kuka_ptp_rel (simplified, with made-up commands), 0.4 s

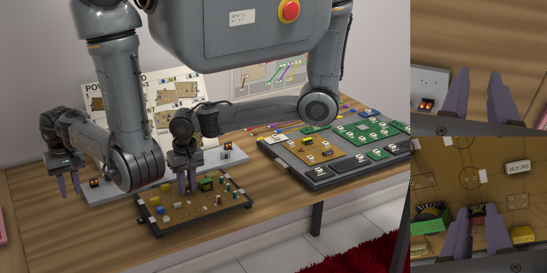R joints -3 6 -47 86 -8 -79 55, 272 4 36, 0 0 -100, 1 100 0, 21. L joints -15 -4 11 103 14 -87 -25, 330 321 93, 0 0 -100, -1 100 0, 25. Torso joints 656. Base. Camera -787 451 840, 79 -38 -49, -45 -89 -2

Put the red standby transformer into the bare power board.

R: PTP_REL {A1 -0.02, A2 0.06, A3 -0.09, A4 -0.18, A5 0.08, A6 0.25, A7 0.01}
R: GRIP(0.0)
